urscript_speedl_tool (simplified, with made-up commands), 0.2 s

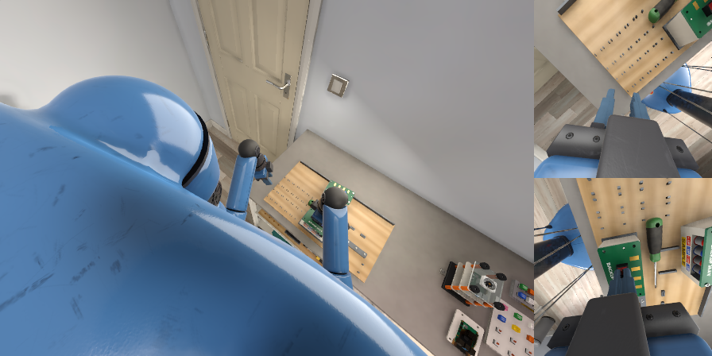R 218 757 219, 0 100 0, 66 0 76, 4. L 8 719 389, 32 95 -2, -5 0 -100, 30. Base. Camera 874, 0 88 48, 100 0 0

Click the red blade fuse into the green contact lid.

right: speedl(in_tool([0.000, 0.000, 0.037, 0.00, 0.00, 0.00]), a=5)
right: rq_move(255)
left: speedl(in_tool([0.000, 0.000, 0.000, 0.00, 0.00, 0.00]), a=5)
left: rq_move(173)
set_base([0.000, 0.000, 0.00])
